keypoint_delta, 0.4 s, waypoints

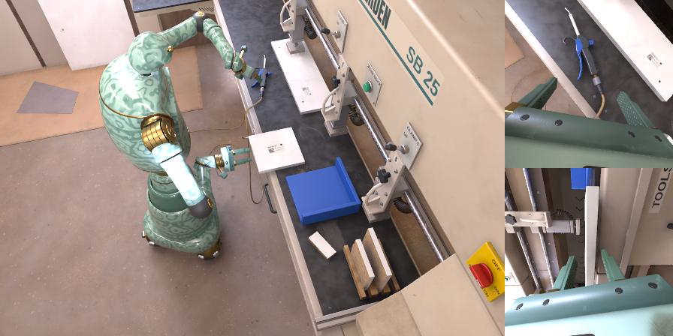R -75 1465 1105, 96 5 26, 1 97 -24, 45. L -63 1344 1496, 34 82 46, 80 0 -60, 110. Base. Camera 2379, -3 82 58, 100 4 0

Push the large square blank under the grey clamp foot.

R495483497489532546505513463 L500500499501500502501499502 B500500500
